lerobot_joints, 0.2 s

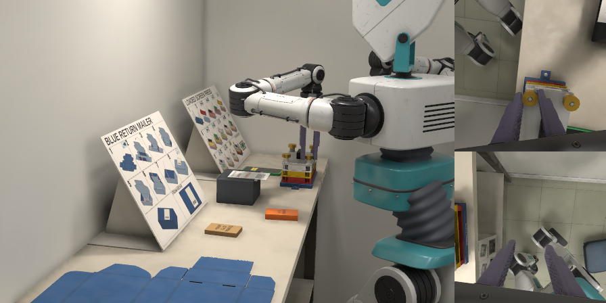R joints 105 49 -79 134 -67 99 -38, 290 -170 148, 0 0 -100, -81 -58 0, 54. L joints 92 20 -80 106 95 -100 -128, 384 34 104, 0 0 -100, 57 83 0, 27. Torso joints 269. Base. Camera -1026 1425 561, 78 -59 -22, -60 -80 1
{"right_j1.pos": 105.0, "right_j2.pos": 49.4, "right_j3.pos": -79.0, "right_j4.pos": 133.9, "right_j5.pos": -67.1, "right_j6.pos": 99.0, "right_j7.pos": -38.1, "right_grip.pos": 42, "left_j1.pos": 92.4, "left_j2.pos": 20.0, "left_j3.pos": -79.9, "left_j4.pos": 106.0, "left_j5.pos": 95.3, "left_j6.pos": -99.6, "left_j7.pos": -127.7, "left_grip.pos": 21, "t1.pos": 269.1, "forward.pos": 0.0, "left.pos": 0.0, "turn_left.pos": 0.0}

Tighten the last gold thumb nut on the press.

{"right_j1.pos": 105.0, "right_j2.pos": 49.4, "right_j3.pos": -79.0, "right_j4.pos": 133.9, "right_j5.pos": -67.1, "right_j6.pos": 99.0, "right_j7.pos": -38.1, "right_grip.pos": 42, "left_j1.pos": 92.4, "left_j2.pos": 20.0, "left_j3.pos": -79.9, "left_j4.pos": 106.0, "left_j5.pos": 95.3, "left_j6.pos": -99.7, "left_j7.pos": -127.6, "left_grip.pos": 33, "t1.pos": 269.1, "forward.pos": 0.0, "left.pos": 0.1, "turn_left.pos": 0.0}
